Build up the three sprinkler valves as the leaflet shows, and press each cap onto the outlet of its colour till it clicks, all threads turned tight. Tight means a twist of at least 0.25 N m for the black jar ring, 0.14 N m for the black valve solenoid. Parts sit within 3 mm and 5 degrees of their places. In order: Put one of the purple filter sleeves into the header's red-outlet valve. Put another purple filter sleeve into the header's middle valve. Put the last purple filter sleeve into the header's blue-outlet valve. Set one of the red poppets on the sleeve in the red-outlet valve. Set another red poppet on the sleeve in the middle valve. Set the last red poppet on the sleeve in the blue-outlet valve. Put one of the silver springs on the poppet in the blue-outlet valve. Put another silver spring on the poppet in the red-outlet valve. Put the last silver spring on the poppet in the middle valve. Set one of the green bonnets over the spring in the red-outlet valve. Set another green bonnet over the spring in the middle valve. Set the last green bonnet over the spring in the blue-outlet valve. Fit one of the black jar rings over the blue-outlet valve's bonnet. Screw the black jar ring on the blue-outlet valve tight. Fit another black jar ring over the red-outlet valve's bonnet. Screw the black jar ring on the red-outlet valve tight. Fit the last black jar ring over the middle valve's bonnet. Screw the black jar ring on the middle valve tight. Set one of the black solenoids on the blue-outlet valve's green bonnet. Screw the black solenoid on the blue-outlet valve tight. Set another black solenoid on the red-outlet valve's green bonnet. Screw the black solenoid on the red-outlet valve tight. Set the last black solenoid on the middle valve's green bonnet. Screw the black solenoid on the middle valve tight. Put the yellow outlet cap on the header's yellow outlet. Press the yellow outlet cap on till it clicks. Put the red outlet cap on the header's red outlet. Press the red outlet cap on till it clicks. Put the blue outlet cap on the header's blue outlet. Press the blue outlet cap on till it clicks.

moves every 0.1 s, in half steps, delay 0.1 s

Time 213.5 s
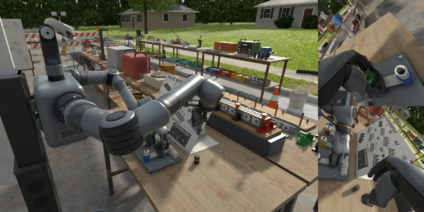C522 R541601436499600500499500600046t517516624i526578625m506578625r487540567e479558352 L500645465500600501435499576051t516486624i527420625m506418625r487459559e426572548

L500500500498530500500
L500500498500512500500
hold
Lm500513497r500499499
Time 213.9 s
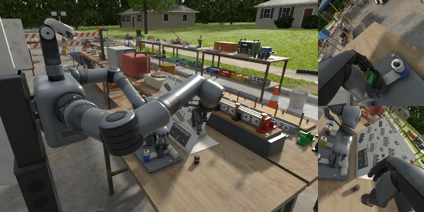C522 R541601436499600500499500600046t517516624i526578625m506578625r487540567e479558352 L500644465500600500446500584051t517487624i527420625m506418625r487459557e427570547

L500500498500502500500
L500500500500524500500
L500500502500552500500
L501500504500566500500
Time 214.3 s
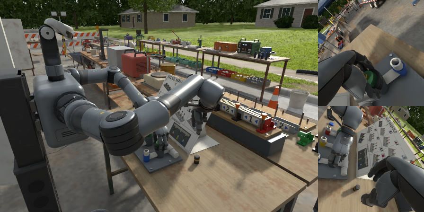C522 R541601436499600500499500600046t517516624i526578625m506578625r487540567e479558352 L500645466500600501457499590051t517487624i527420625m506418625r486458556e428571546

L501500504500570500500
L500500502500552500500
L500500502500522500500
hold
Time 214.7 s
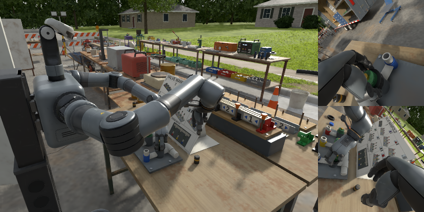C522 R541601435499600500499500600046t517516624i526578625m506578625r487540567e479558352 L500645466500600501497499600051t520487624i527420625m506419625r486458556e432577540

L498500500500502500500t498473494
hold
L498500500500504500500
L498500500500524500500
L500500502500550500500t497473494
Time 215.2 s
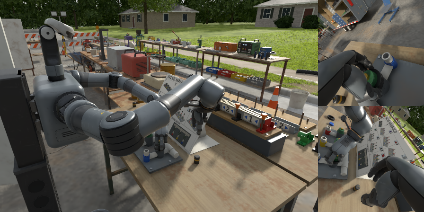C522 R541601436499600500499500600046t517516624i526578625m506578625r487540567e479558352 L500645466500600501504499600051t520486624i527420625m506419625r486458556e433578538

L498500500500546500500e520504464
L498500500t494474494
hold
hold
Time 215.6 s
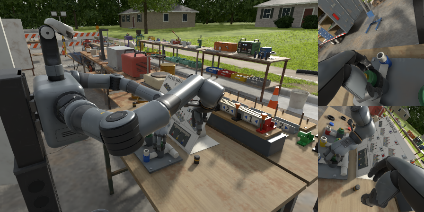C522 R541601436499600500499500600046t517516624i526578625m506578625r487540567e479558352 L500645466500600501522499597050t522485624i527420625m506419624r486458556e435579534

Lt496477496i499513499m500512498
Lt496490498i500506499m500505499
Lt500501500i500499500m500499500
L500500500500502500500
Lt499501500i500498500m500498500
L500500502500500500500t499501500i500498500m500498500
Lt499503500i500496500m500496500
L500496500t497511500i501492500m500491500r500501505
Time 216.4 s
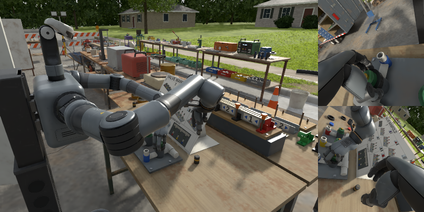C522 R541601436499600500499500600046t517516624i526578625m506578625r487540567e479558352 L500645466500600501522499597057t522489624i527416625m506415625r486458556e435579534

L500476498500502500500t496509500m500493500r500503506
L496452499m500497500r500503507
L487432507500498500500r500501506
L473424517500494500500t499500500e478458543
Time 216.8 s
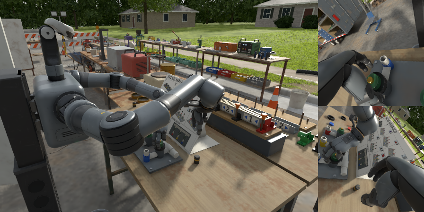C522 R541601435499600500499500600046t517516624i526578625m506578625r487540567e479558352 L499635466500600501522499597072t518497624i528410625m506409625r487461564e435575536

L446444535500490500500t499500500r500499503e456462567
L422476550500486500500e431478586
L411500558500484502500e417488587
L412512562500482502500e413494576
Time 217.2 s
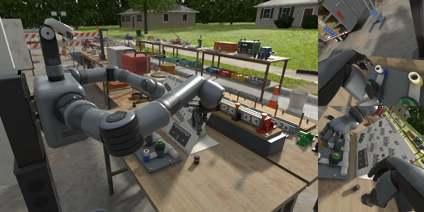C522 R541601436499600500499500600046t517516624i526578625m506578625r487540567e479558352 L484628476501600501512499599072t517497624i528409625m506409625r487460567e421569553

L416518563500482502500e407492569
L418520562498482502500e402490562
L419518564498480500500e394486551
L421518568500478500500
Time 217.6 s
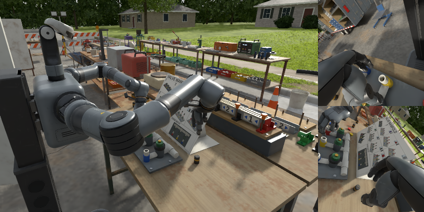C522 R541601436499600500499500600046t517516624i526578625m506578625r487540567e479558352 L466632490501600500497500600072t517497624i528409625m506409625r487460567e399566567

L424518572500478502500
L426518573500480502500
L429518575500478502500
L431518576500478502500
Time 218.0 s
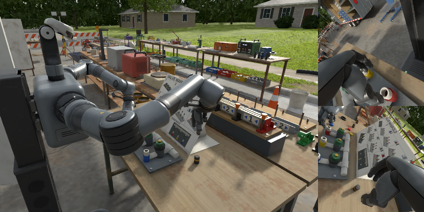C522 R541601436499600500499500600046t517516624i526578625m506578625r487540567e479558352 L449636506500600500480500598072t517497624i528409625m506409625r487460567e373563571

L433516578500478502500e396462487
L435516577500478500500
L440516581500478500500
L440518583500478502500
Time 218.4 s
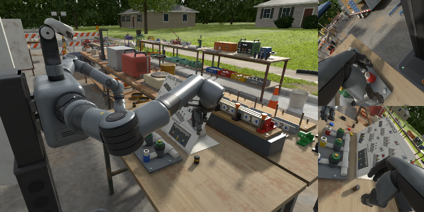C522 R541601436499600500499500600046t517516624i526578625m506578625r487540567e479558352 L435639524501600500464500593072t517497624i528409625m506409625r487460567e351554567

L443518586500480502500
L445518586500482502500
L449516587500482502500
L451516587500482500500
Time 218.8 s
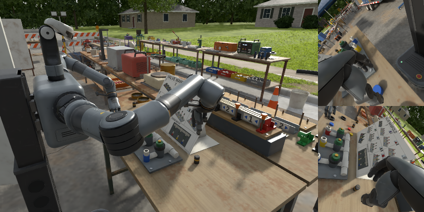C522 R541601436499600500499500600046t517516624i526578625m506578625r487540567e479558352 L422643543500600500450500587072t517497624i528409625m506409625r487460567e339548560

L458516579500484500500
L466514568500486502500
L475518550500486502500
L484522534500488500500
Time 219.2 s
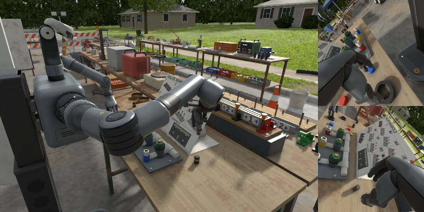C522 R541601436499600500499500600046t517516624i526578625m506578625r487540567e479558352 L414647558500600500440500580072t517497624i528409625m506409625r487460567e335546558

L493514516
L499504504
hold
hold
L500514498
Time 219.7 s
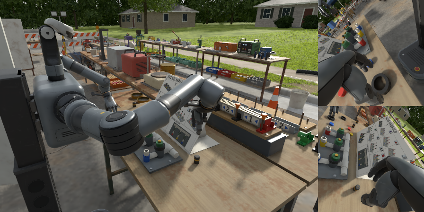C522 R541601436499600500499500600046t517516624i526578625m506578625r487540567e479558352 L413649560500600500438500579072t517497624i528409625m506409625r487460567e336547558

L497530496500498500500
L497538496
L498538500
L500532500502500500500
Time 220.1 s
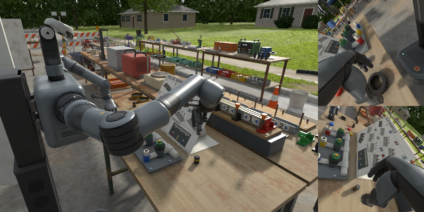C522 R541601436499600500499500600046t517516624i526578625m506578625r487540567e479558352 L413655560500600500438500578072t517497624i528409625m506409625r487460567e338550560

L500524498
L500512498
hold
hold
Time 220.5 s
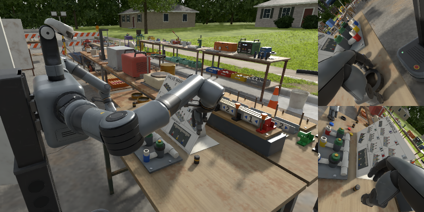C522 R541601436499600500499500600046t517516624i526578625m506578625r487540567e479558352 L413660560500600501438499578072t517497624i528409625m506409625r487460567e339551561

Lt500497500i500502500m500503500
Lt500495500i500504500m500505500
L500500500i500504500m500505500
Lt500495500i500505500m500505500
Lt500495500i500505500m500505500
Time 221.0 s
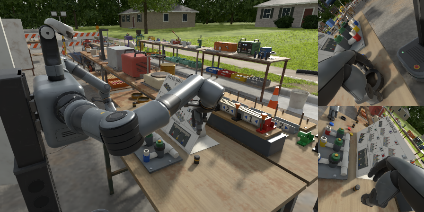C522 R541601436499600500499500600046t517516624i526578625m506578625r487540567e479558352 L413660560500600501438499578062t517493624i527414625m506415625r487460567e339551561

Li500505500m500505500
Lt500496500i500505500m500505500
Lt500501500i500505500m500501500
Li500505500
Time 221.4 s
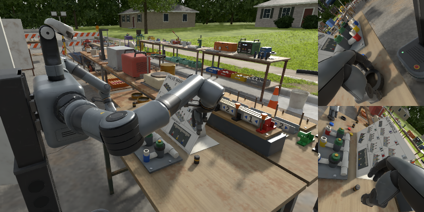C522 R541601436499600500499500600046t517516624i526578625m506578625r487540567e479558352 L413660560500600501438499578055t517491624i527420625m506419625r487460567e339551561

Lt500494500i500502500m500503499
Lt501482498i500505499m500508498r500500498
Lt501472496i499510498m500512497r500500497
Lt502472495i499512498m500513497
L500494500t502472495i499514498m500515497r500500497
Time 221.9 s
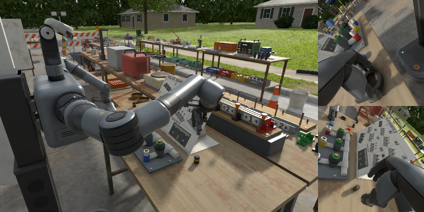C522 R541601436499600500499500600046t517516624i526578625m506578625r487540567e479558352 L413660560500600501438499578052t517488623i527420624m506419624r487460564e339551561

L500490500r500500497
L500492500
Lr500500497
hold
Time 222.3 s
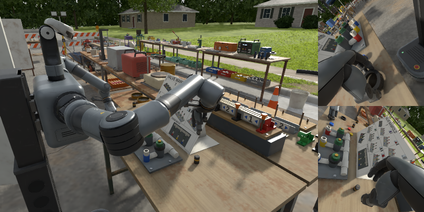C522 R541601436499600500499500600046t517516624i526578625m506578625r487540567e479558352 L413658560500600501437499578051t516488624i526421624m506420624r487460561e338551561

hold
R500496500 L500496500r500499497
R500486500e500488500 L500486500e502484500
R500472500e500472500 L500472500e502468502
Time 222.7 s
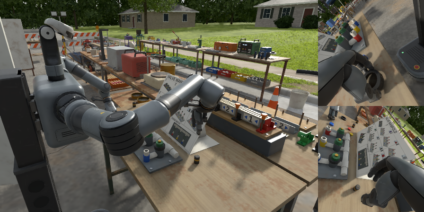C522 R541600436499600500499500600046t517516624i526578625m506578625r487540567e479557352 L413658560500600500437499578051t516488624i526421624m506420624r487459558e338549561

R500458500e500462500 L500458500e500458500
R500450500e500458500 L498450498t503472495r500498499e495456497
R500450500e500458500 L500450500e495456497
R500458498e500460500 L498458500e500458500
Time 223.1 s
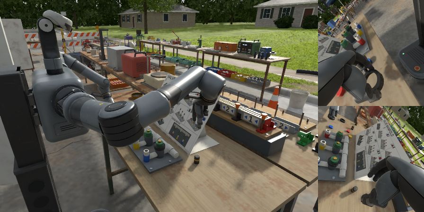C522 R541591436499600500499500600046t517516624i526578625m506578625r487540567e480548353 L413648560500600501438500578051t517488624i526421624m506420624r486458556e338540560

R500460500e500458500 L500460500e500458500
R500460500e500460500 L500460500e500460500
R500458500e500460500 L500458500e500460500
R498460500e500460500 L500460500e500460500
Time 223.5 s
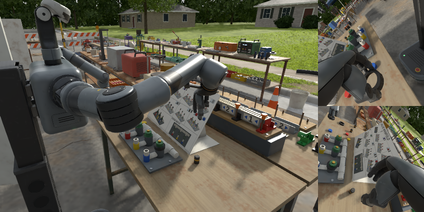C522 R541581436499600500499500600046t517516624i526578625m506578625r487540567e480539353 L413639560500600500438500578051t517488624i526421624m506420624r486457556e338531560

R498462500e500460500 L500462500e502462502
R500464500e500460500 L500462500e500462502
R502468500e500460500 L500466500e503462504
R500478500e500468500 L500480500e505472505
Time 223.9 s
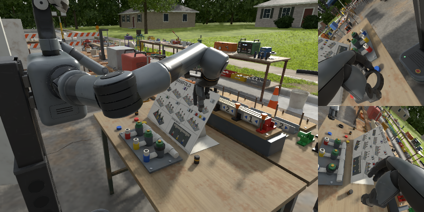C522 R541573436499600500499500600046t517516624i526578625m506578625r487540567e480530353 L413630560500600501437499578051t517488624i526421624m506420624r486457556e338522560

hold
hold
hold
hold
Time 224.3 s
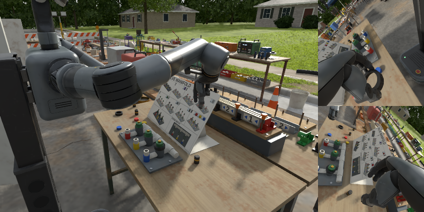C522 R541571436499600500499500600046t517516624i526578625m506578625r487540567e479529352 L413629560500600501438499578051t517488624i526421624m506420624r486457556e339521561

hold
L510484490500486500500
L525470479500474500500
L546474465500466502500
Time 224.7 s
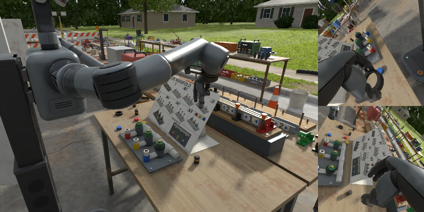C522 R541571436499600500499500600046t517516624i526578625m506578625r487540567e479528352 L415625558500600500430499571051t517488624i526421624m506420624r486457556e337519559

L564486451500462502500
L566492449500466500500
L559492456500470498500
L556494461502470498500
